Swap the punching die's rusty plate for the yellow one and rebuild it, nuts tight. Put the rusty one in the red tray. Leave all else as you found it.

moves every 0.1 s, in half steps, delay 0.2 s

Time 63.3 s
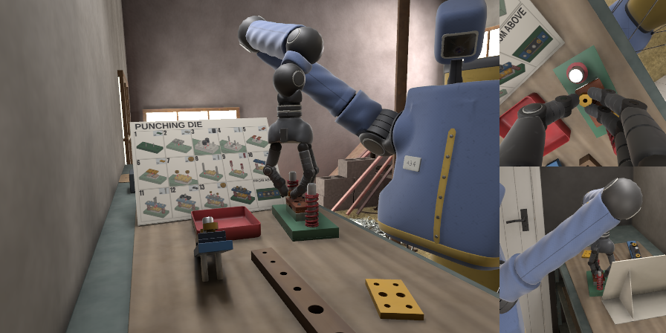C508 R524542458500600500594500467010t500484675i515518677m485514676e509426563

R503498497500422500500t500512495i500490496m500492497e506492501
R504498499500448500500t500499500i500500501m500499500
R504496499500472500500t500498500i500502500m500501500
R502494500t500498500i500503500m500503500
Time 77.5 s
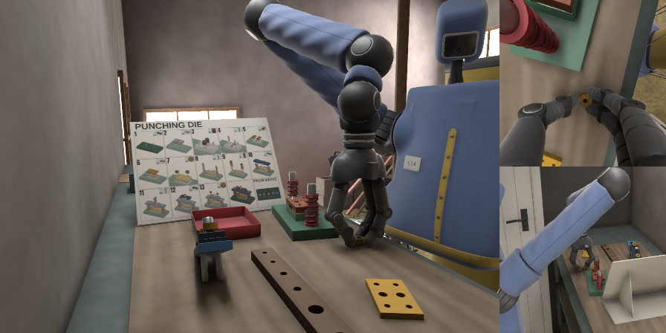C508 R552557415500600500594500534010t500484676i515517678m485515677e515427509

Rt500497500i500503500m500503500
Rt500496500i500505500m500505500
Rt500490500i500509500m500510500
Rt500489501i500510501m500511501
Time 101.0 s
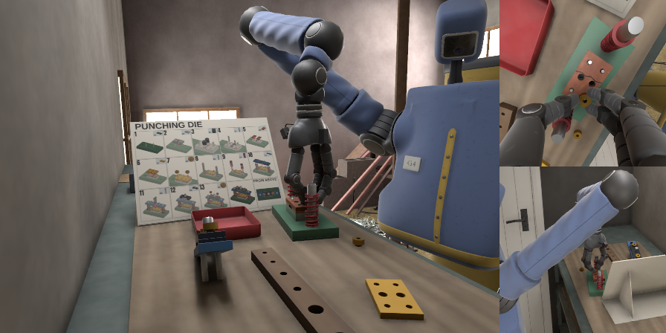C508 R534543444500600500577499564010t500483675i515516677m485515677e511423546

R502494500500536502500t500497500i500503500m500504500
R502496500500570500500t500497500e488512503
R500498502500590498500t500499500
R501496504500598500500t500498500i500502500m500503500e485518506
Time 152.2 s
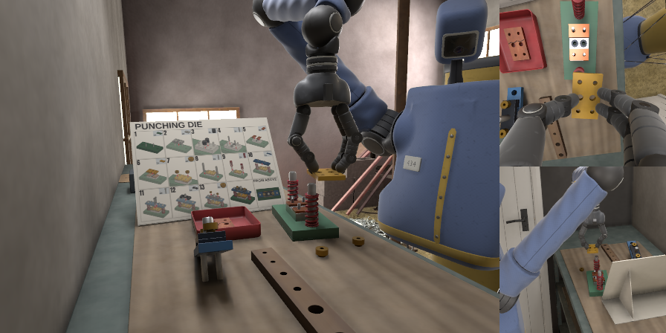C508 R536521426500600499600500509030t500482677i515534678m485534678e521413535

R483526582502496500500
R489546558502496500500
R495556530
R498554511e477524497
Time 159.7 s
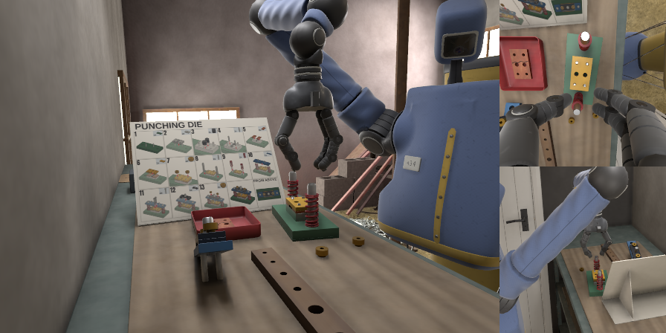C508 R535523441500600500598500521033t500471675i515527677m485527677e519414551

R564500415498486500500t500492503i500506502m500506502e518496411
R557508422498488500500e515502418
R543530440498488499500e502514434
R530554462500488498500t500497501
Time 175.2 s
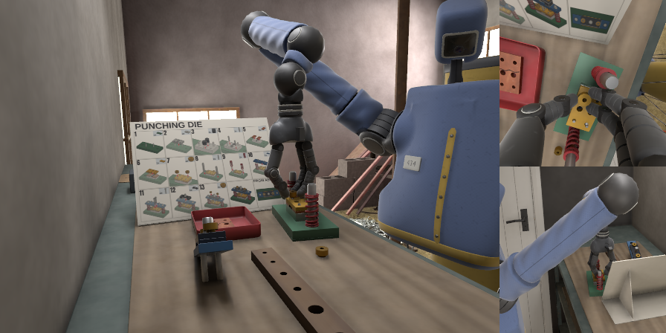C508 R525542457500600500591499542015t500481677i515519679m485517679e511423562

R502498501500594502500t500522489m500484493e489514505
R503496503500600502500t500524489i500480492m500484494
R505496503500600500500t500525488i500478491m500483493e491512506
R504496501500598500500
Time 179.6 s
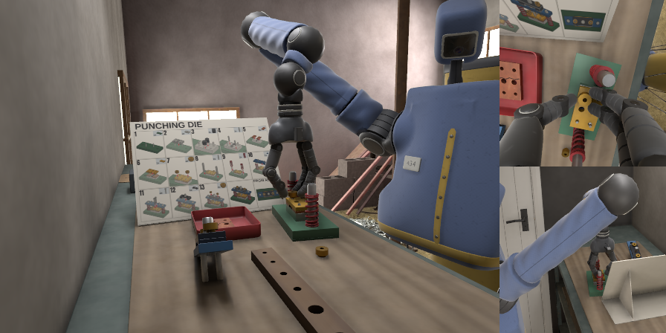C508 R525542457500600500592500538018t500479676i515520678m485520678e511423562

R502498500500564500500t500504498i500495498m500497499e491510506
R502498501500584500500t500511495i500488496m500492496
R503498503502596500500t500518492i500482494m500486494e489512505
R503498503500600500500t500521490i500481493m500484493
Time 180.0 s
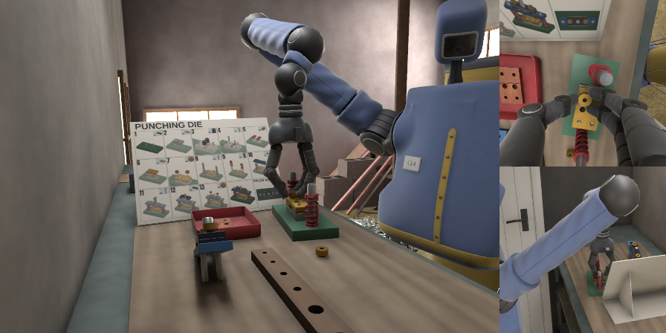C508 R525542458500600500598500520013t500482676i515519678m485517678e510424562

R504496501500600500500t500523488i500480492m500483493e489514505
R504496501500598500500i500481492m500484493
R504496501500590500500t500523489i500481492e491512504
R506496501500556500500
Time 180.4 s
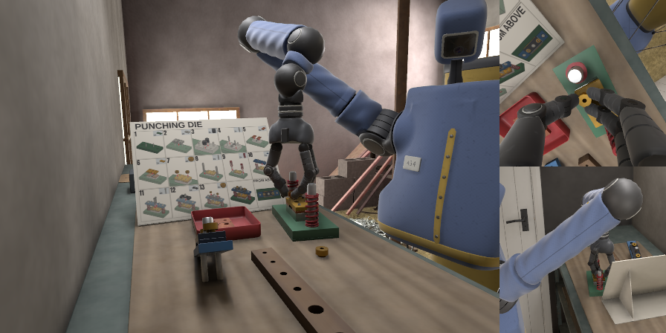C508 R525542458500600500587500451009t500483675i515516677m485514677e508427563

hold
R504496499
R504496499500500500500
Rt500522490i500482493m500485494
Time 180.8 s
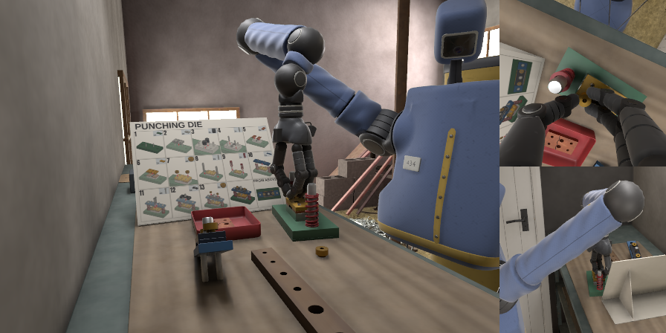C508 R525543459500600500558500419009t500483675i515515677m485514677e507428563

hold
R504496499500500500500t500516493i500486495m500489496
R504496499500510500500t500506498i500495499m500496499
R504496499500520500500t500499500i500501500m500501500
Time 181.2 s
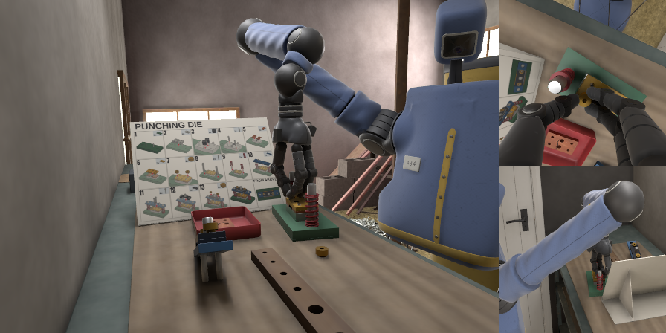C508 R525542459500600500558500419009t500483675i515516677m485514677e507428563

R504496499500516500500t500498500i500502500m500502500
R504494499500500500500t500497499i500503499m500503499
R504494499500464500500t500497499i500504499m500504499e504494501
R501496498500428500500t500495500i500506500m500506500
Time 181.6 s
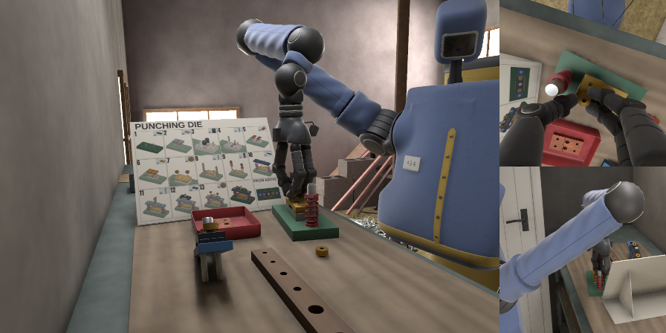C508 R525542459500600500550500413014t500480676i515517678m485516677e507429563

R501498496500408502500m500505501e508490500
R499498496500402502500t500497501m500504501
R501496498500400500500m500502501e508490500
R501498498500400500500
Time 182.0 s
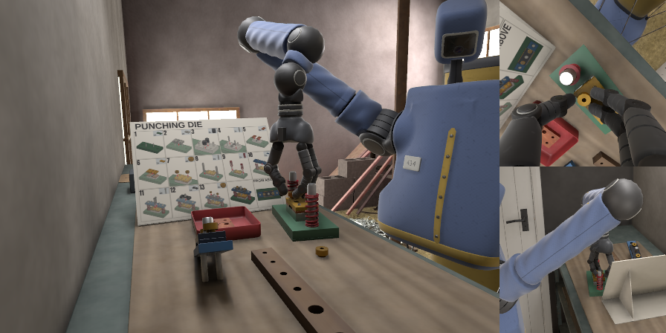C508 R525542458500600500587500450024t500476676i515523678m485522677e508427563

R503500497500400502500t500504500i500496500m500497500e508490498
R503500495500402502500m500496500e510488498
R503498497500426500500t500504500
R504500499500464500500t500504500i500496500m500496500
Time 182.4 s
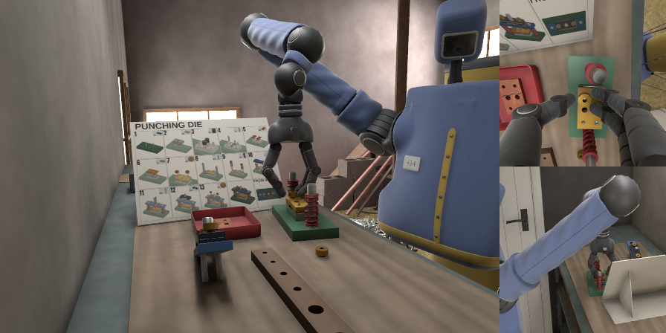C508 R525542458500600500598500520023t500477676i515522678m485522678e510424562

R502500500500508500500t500504500i500496500m500496500
R502498500500542500500t500504500i500496500m500496500e493508506
R502498500500570500500t500504499i500497499m500497499
R502498501500588500500t500513494i500489496m500490496e489514507
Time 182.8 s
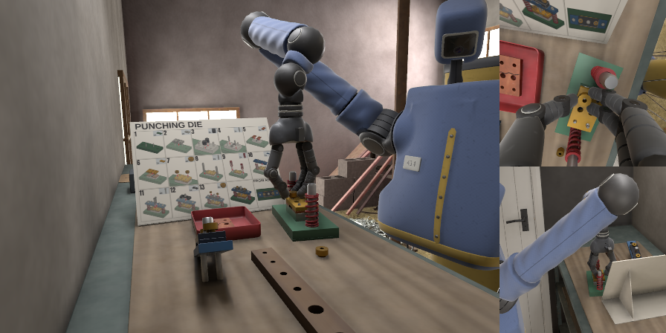C508 R525542458500600500593500536015t500481676i515519678m485518678e511423562

R502498501500598500500t500522489i500482492m500483493
R504498501500600500500t500524488i500481492m500482493e489514505
R504496501500600500500t500525488i500480491m500482492
R504496501500598500500e491514504
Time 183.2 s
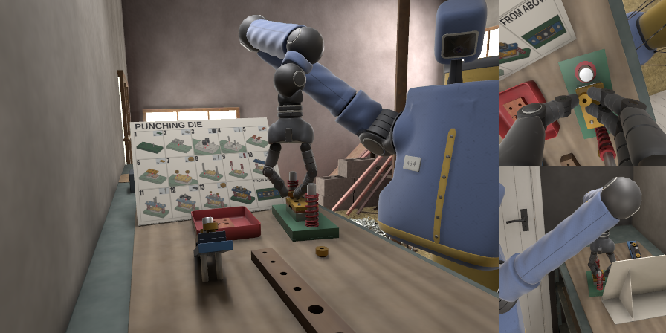C508 R525543458500600500596500473010t500483675i515516677m485515677e509426563

R506496501500588500500t500516493i500487495m500489496
R506496501500562500500t500504498i500497499m500497499
R504496499500536500500t500499500i500501500m500501500
R504494499502516500500t500498500i500503500m500502500
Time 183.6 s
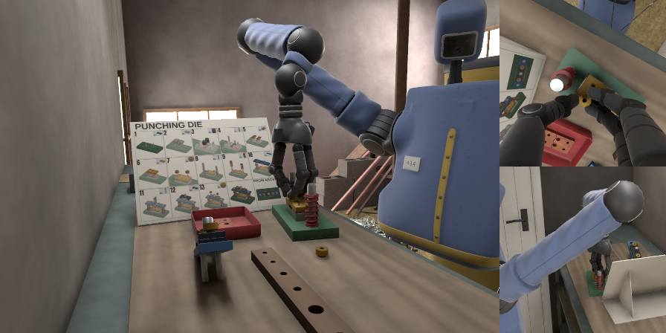C508 R525543459500600500559500419010t500483676i515516677m485515677e507428563

R504494499502494500500t500497500i500504500m500503500
R502494500500456500500t500497500i500504500m500504500e505492503
R501496498500424500500t500498499
R501496498500408500500t500498500m500504500e509490502
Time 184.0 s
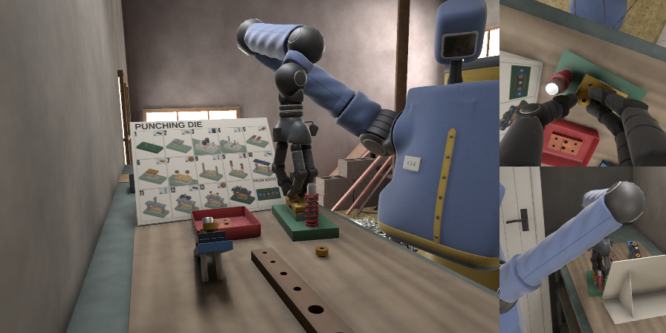C508 R525542458500600500555500417017t500479676i515520677m485518677e507429563

R501500496500402500500t500498500i500502500m500503500
R501498496498400500500t500498501m500503501e509490502
R501498498499398502500t500500501i500499501m500499501
R503498497499400502500t500503501i500496501m500496501e510488500
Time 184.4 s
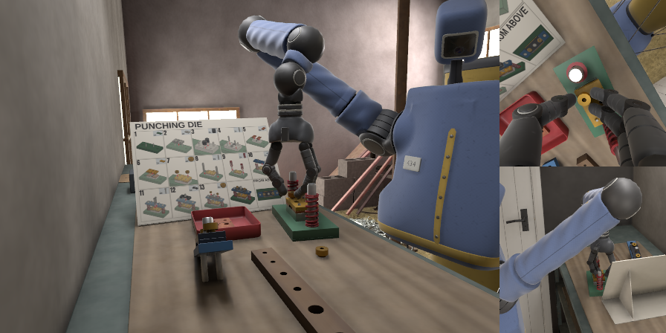C508 R525542458500600500595500469022t500477676i515522677m485522677e509426563

R503498497500404500500t500504500m500495500
R503500497500434500500t500505500i500495500m500494500
Rt500505500i500495500
R502500500500516500500t500505498i500495498m500496498
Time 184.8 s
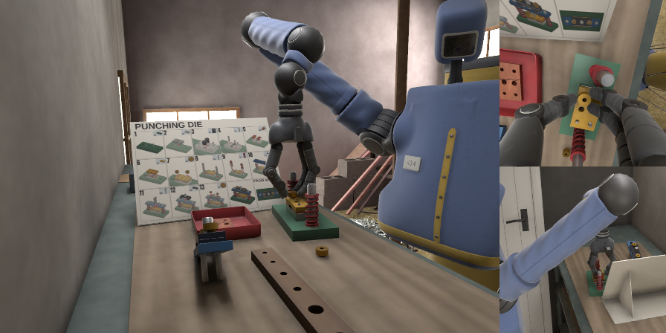C508 R525542458500600500592500538017t500479677i515520679m485519678e511423562

R502500500500548500500t500514494i500488495m500489495e496506501
R502500501500574500500t500522489i500482492m500483492
R502498501500590500500
R502498501500598500500t500522489i500482492e487516505
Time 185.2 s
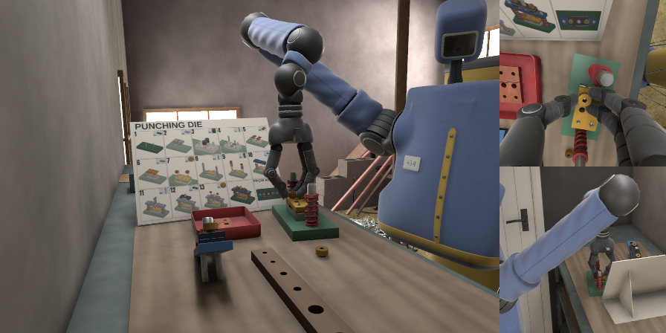C508 R525542458500600500598500522012t500482676i515518678m485516677e510424562

R505496503502602500500t500523489i500480492m500483493
R505496503502600500500t500524488i500479491e490512502
R504496501500598500500
R506496501500582500500t500514494i500488496m500490496e491512504
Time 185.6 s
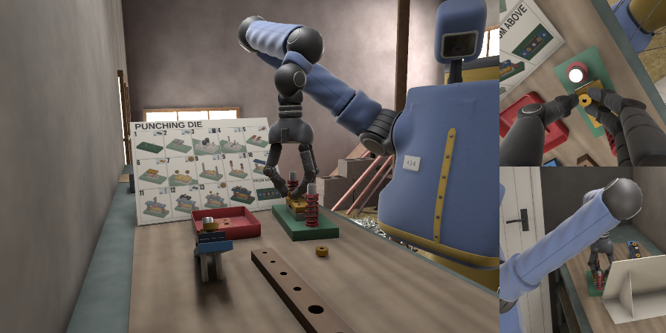C508 R525543458500600500588500452010t500483675i515516677m485514677e508426563

R506496501500558500500t500501500i500499500m500499500
R506494499500532500500t500499500i500501500m500502500
R504494499t500498500i500503500m500503500
R502494500500486500500t500498499i500504499m500503499
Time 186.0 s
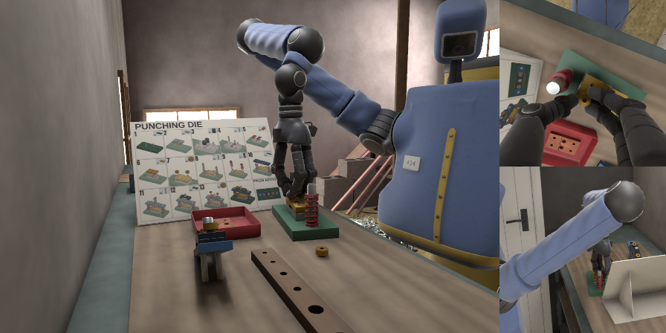C508 R525542458500600500552500415012t500481676i515517678m485515677e507428563

R502494500500450500500t500498499m500503499e507494502
R501496498500420500500t500498500i500503500m500503500
R501498496500404500500t500499500m500503500e508490500
R501498496500400502500t500498501m500503501
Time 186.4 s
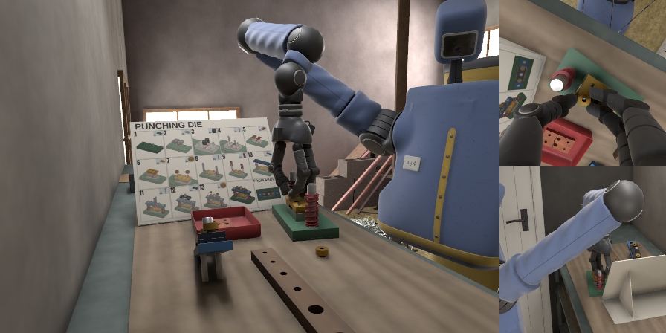C508 R525542459500600500569500427018t500478675i515521677m485518676e507428563

R501498498500400502500i500502500m500503501
R503498497500400500500t500502501i500497501m500499502e508490500
R503498497500400500500t500504501m500497501
R503498495499406502500i500496500
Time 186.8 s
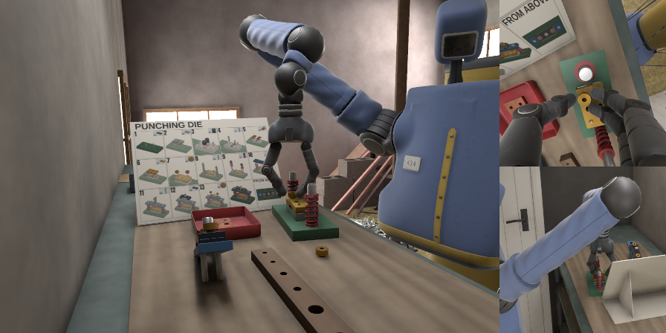C508 R525542458500600500600500491023t500477676i515523678m485522677e509425562

R503500497498442500500t500505500i500494500m500494500e504496501
R502502500500482500500t500504498i500497499m500497499
R502500500500522500500t500512494i500489496m500491496
R502500500500554500500t500517492i500486494m500488495
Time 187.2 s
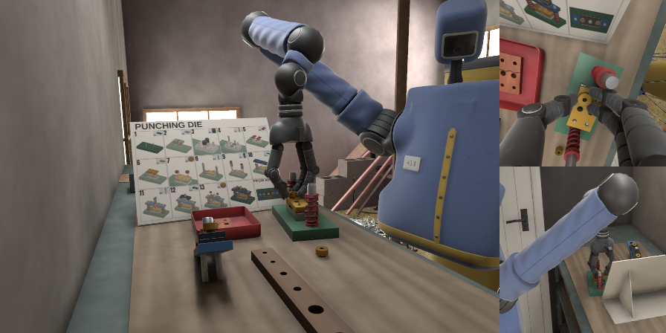C508 R525542457500600500590500543015t500481677i515519679m485517678e511423562

R502498501500578500500t500518492i500486494m500488495
R503498503500592500500t500522489i500482492m500486494e489514505
R505496503500600500500t500525487i500479491m500485493
R505496503500602500500t500525487i500479491m500484493e491514504
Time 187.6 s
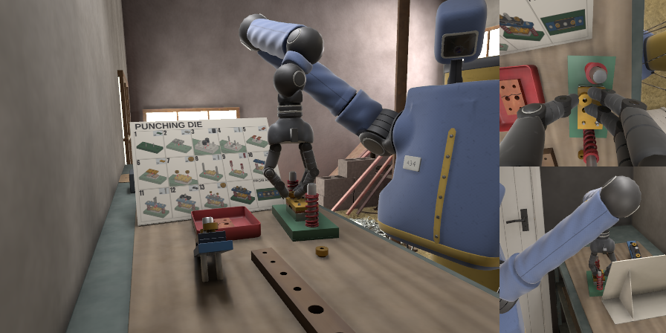C508 R525543458500600500600500502010t500483676i515518677m485514676e509425562

R504496501502600500500t500526487i500479491m500484493
R506496501502596500500e490512502
R506496501500570500500
R506496499500532500500
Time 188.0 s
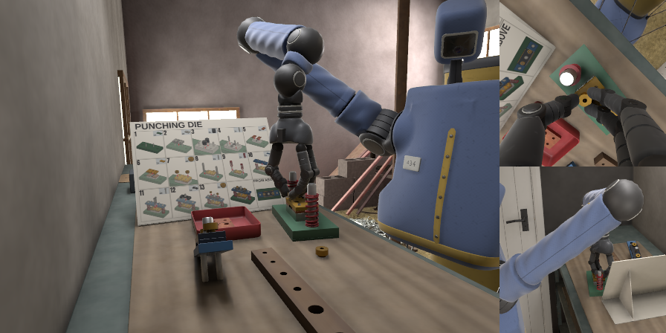C508 R525543458500600500576500434009t500483675i515517677m485514676e508427563

R504496499500508500500
hold
Rt500524488i500480492m500485494
R506496499500506500500t500512495i500490496m500492497
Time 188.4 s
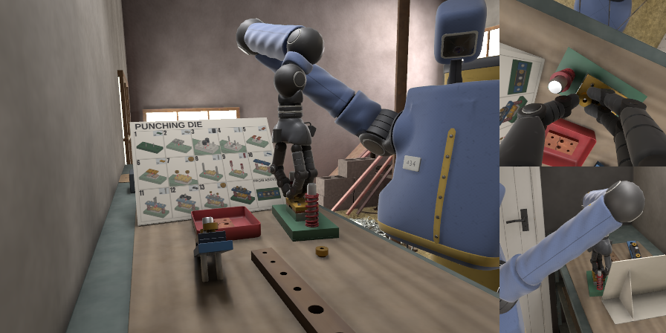C508 R525543459500600500558500419009t500483675i515516677m485514676e507428563

R506496499500518500500t500499500i500500501m500500501
R506494499500518500500t500499500i500502500m500502500
R504492499t500498500i500503500m500503500
R502494500500478500500t500498499i500504499m500504499e503496503
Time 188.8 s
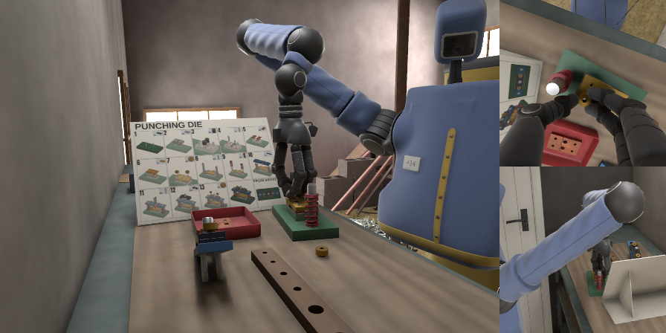C508 R525543459500600500551500414012t500481676i515517678m485514677e507429563

R501494498500440500500
R501496498500416500500t500498500m500503500e508492500
R501498496500404500500t500499500m500502500
R501498496500400502500i500501501m500502501e508490500
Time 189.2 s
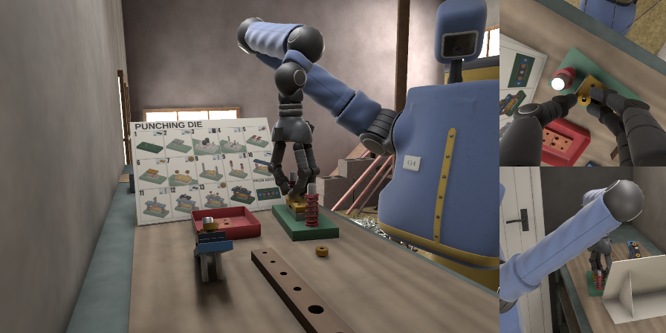C508 R525542458500600500571500430018t500479675i515521677m485518676e507428563

R501498498500398502500t500498501i500502501m500503501
R503498497500400500500t500502501i500497501m500499502e508488500
R503498495500400500500m500498501
R503500495498414500500t500504501m500497501
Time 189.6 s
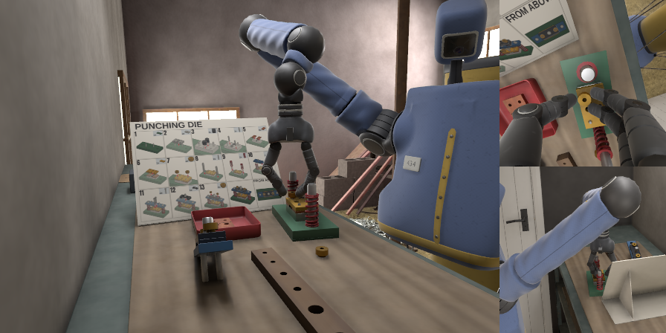C508 R525542458500600500600500495021t500477676i515522678m485521677e509425562

R503502497498450500500t500504500i500495500m500495500e502498501
R502502500500490500500t500501500i500498500m500499500
R502498501500530502500t500509496i500492497m500493497
R502498501500560500500t500515493i500487495m500489495
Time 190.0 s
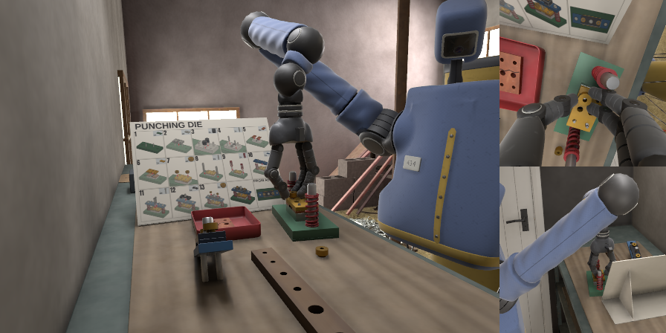C508 R525542457500600500590500543014t500481677i515519678m485517678e511423562

R502498501500582500500i500489496m500490496e489516507
R502498501500594500500t500516493i500488495m500489496
R504496501500600500500t500518492i500485494m500487495e489514505
R504496501500600500500t500523489i500482492m500484493
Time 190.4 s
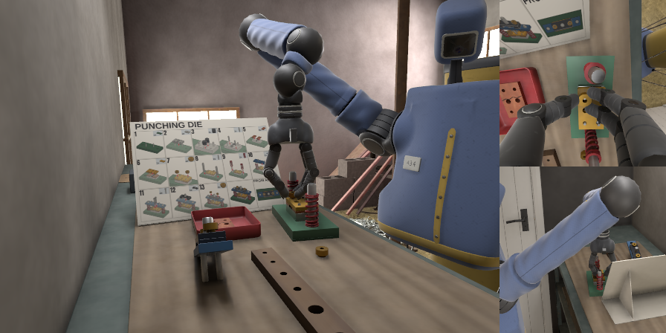C508 R525543458500600500600500498010t500483675i515517677m485515677e510425562

R504496501500598500500e490512502
R504496501502594500500t500521490i500484493m500486494
R506496501500574500500t500509497i500493498m500494498
R506496499500548500500t500499500i500501500m500501500e495508505
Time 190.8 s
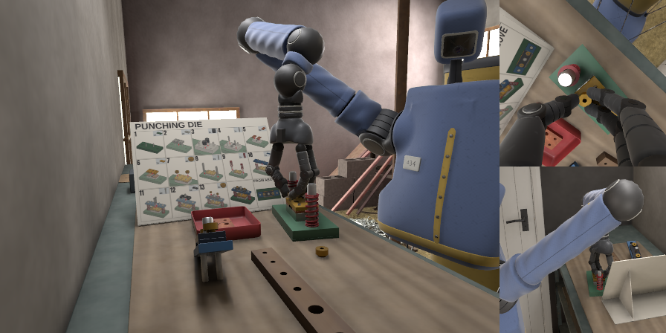C508 R525543458500600500574500432009t500484675i515516677m485514677e508427563

R504494499500522500500t500498500i500502500m500502500
R504492499t500497500i500503500m500503500
R504494499500472500500t500497500i500504500m500504500
R501496498500434500500t500497499i500504500m500504500e503494503
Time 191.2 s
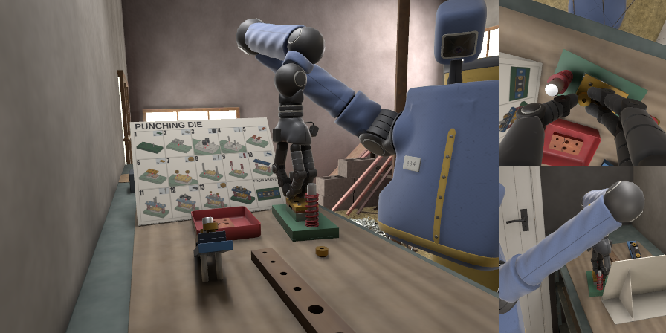C508 R525542459500600500550500413014t500480676i515518677m485516677e507428563

R500498498500410500500
R499498496500402500500t500499500i500502500m500503500e508490500
R501498496500400500500t500498501i500502501m500503501
R503496497500400502500e508490500
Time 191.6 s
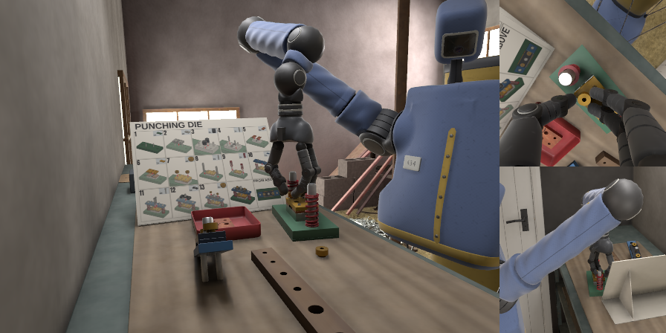C508 R525542458500600500585500447021t500477675i515521677m485520677e508427563

R503498497499400502500t500503501i500496501m500497501e508490500
R503500497498400500500i500495500
R503500497500420500500t500504500i500494499m500496500e506494499
R501502498500458500500t500505500i500495500m500495500
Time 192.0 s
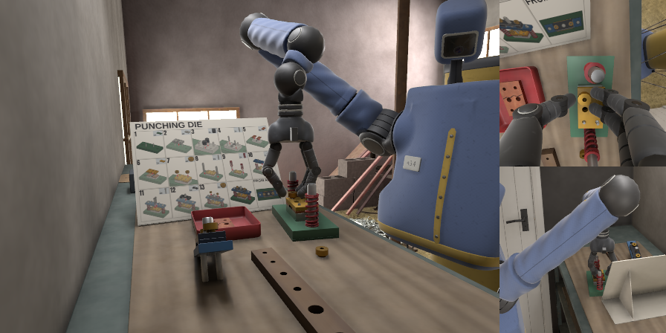C508 R525542458500600500599500517021t500477677i515521679m485521678e510424562

R501500498500500500500t500505498i500495498m500496499
R502498500500536500500t500514494i500488496m500489496
R502498501500564502500t500521490i500482492m500484493e491510504
R502498501500586500500t500517492i500485494m500487494
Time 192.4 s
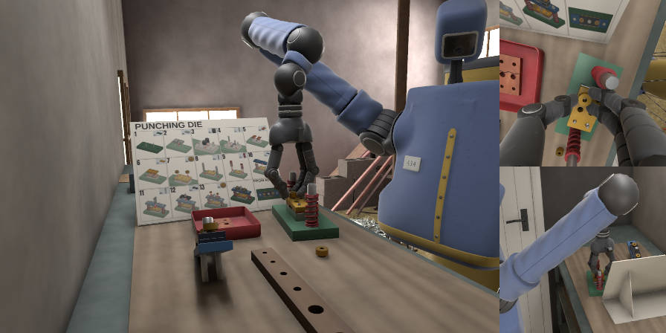C508 R525542458500600500593500538013t500482676i515518678m485517678e511423562

R502498501500598500500t500520491i500483493m500485494e489512505
R502496501500600500500t500520490i500483493
R504496501500600500500t500522489i500481492m500483493e492512502
R504496501500598500500m500484493
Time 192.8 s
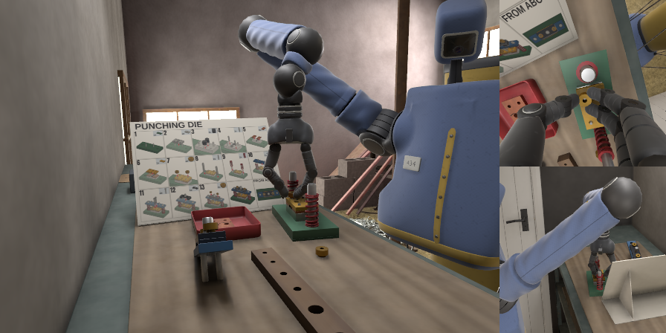C508 R524543458500600500597500476009t500484675i515516677m485515677e509426563

R506496501502592500500t500517493i500486495m500488496
R506496501502568500500t500506498i500495499m500496499e492510502
R506496499500540500500t500499500i500501500m500501500
R504494499500520500500t500498500i500502500m500502500
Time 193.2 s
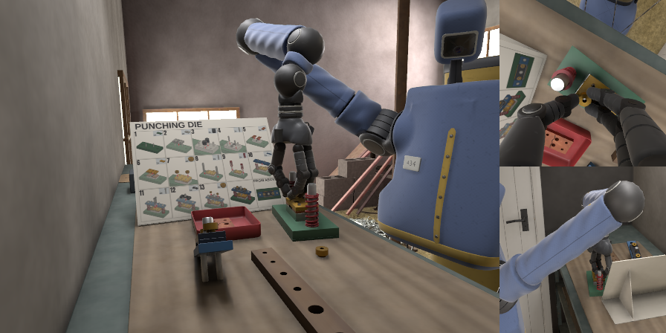C508 R525543459500600500560500420009t500483676i515516677m485515677e507428563

R504494499500500500500t500498499i500504499m500503499
R502494500500464500500t500497499i500505499m500504499
R501494498500430500500i500504500m500504500e505492505
R500496498500408500500
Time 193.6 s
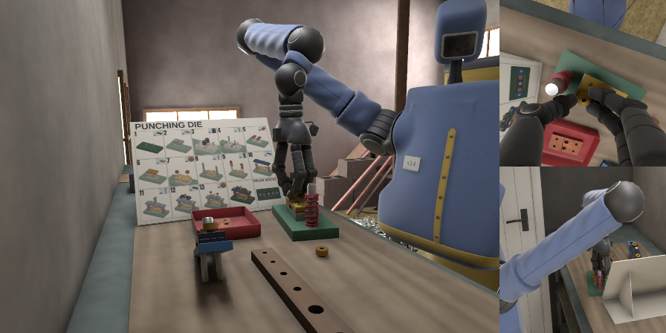C508 R525542458500600500553500415016t500479676i515519677m485517677e507428563

R501498496500400502500t500498501i500502501m500503501e508488500
R501500496500400502500t500498501m500503501
R503498497500400500500m500501501e508488500
R503498497500400500500t500504501i500496501m500496501
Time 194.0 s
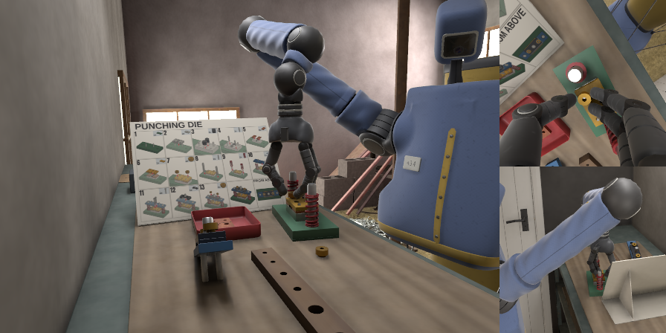C508 R525542458500600500594500467022t500477676i515522678m485521677e508426563

R503498497498402500500i500495500e509490502
R503500497498426500500i500495500m500495500
R501502498500466500500t500502500i500498500m500499500
R502502500500508500500t500508496i500493497m500494497
